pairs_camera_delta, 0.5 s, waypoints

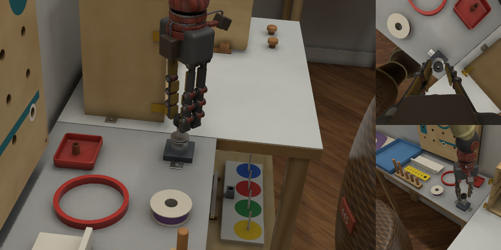R -12 -21 1015, -6 84 54, -65 -44 62, 37. Camera 629, 6 -84 -55

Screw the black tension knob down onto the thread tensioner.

position x=+0 y=+0 z=+0 rotation rx=+4.1 ry=-54.0 rz=-34.7
